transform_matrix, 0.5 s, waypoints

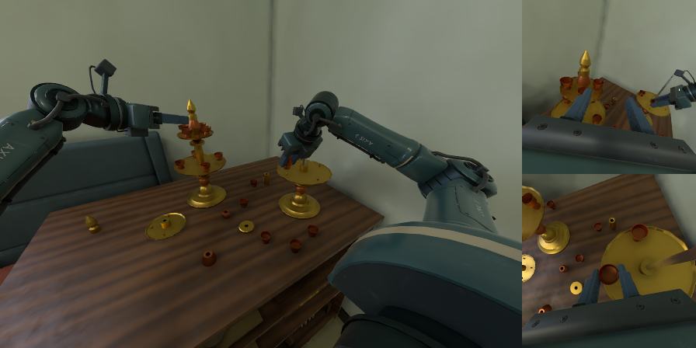R 446 -449 206, 53 -12 -84, -21 -98 0, 32. L 616 -181 348, 31 -92 -24, -95 -32 2, 60. Base. Head -39 29. Camera 100 -57 441, 68 -55 -48, -63 -78 0
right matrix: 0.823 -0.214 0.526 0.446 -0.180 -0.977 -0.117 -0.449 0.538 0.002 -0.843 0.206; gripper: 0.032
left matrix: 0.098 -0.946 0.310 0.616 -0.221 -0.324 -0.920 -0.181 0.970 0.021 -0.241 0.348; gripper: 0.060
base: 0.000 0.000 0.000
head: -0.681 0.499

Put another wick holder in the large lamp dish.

right matrix: 0.823 -0.213 0.526 0.445 -0.179 -0.977 -0.116 -0.449 0.539 0.002 -0.843 0.190; gripper: 0.000
left matrix: 0.097 -0.946 0.310 0.616 -0.221 -0.324 -0.920 -0.181 0.970 0.021 -0.241 0.348
head: -0.684 0.499
